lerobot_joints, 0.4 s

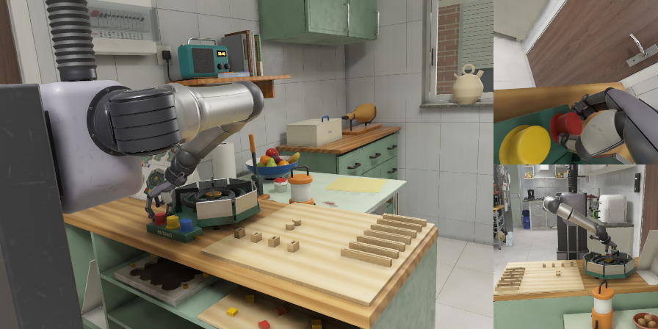R joints 95 -2 60 88 -44 -33 -62, 327 207 43, -1 2 -100, -51 86 2, 22, tips 12 23 104, 20 58 105, 4 56 105, -8 36 46. Torso joints 837. Base. Camera -286 -678 390, 74 65 -20, 65 -76 -8
{"j1.pos": 95.0, "j2.pos": -2.2, "j3.pos": 59.7, "j4.pos": 87.9, "j5.pos": -43.6, "j6.pos": -33.3, "j7.pos": -62.2, "grip.pos": 27, "thumb_x.pos": 11.7, "thumb_y.pos": 22.7, "thumb_z.pos": 103.8, "index_x.pos": 19.6, "index_y.pos": 57.5, "index_z.pos": 104.8, "middle_x.pos": 4.0, "middle_y.pos": 56.4, "middle_z.pos": 104.5, "ring_x.pos": -8.3, "ring_y.pos": 36.1, "ring_z.pos": 46.4, "t1.pos": 837.5, "forward.pos": 0.0, "left.pos": 0.0, "turn_left.pos": 0.0}

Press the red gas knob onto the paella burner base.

{"j1.pos": 95.2, "j2.pos": -2.3, "j3.pos": 59.4, "j4.pos": 88.1, "j5.pos": -43.6, "j6.pos": -33.4, "j7.pos": -62.0, "grip.pos": 8, "thumb_x.pos": 17.0, "thumb_y.pos": 56.7, "thumb_z.pos": 87.8, "index_x.pos": 17.3, "index_y.pos": 39.7, "index_z.pos": 98.9, "middle_x.pos": 4.9, "middle_y.pos": 40.6, "middle_z.pos": 97.5, "ring_x.pos": -8.3, "ring_y.pos": 36.2, "ring_z.pos": 46.3, "t1.pos": 836.6, "forward.pos": 0.1, "left.pos": 0.0, "turn_left.pos": 0.0}
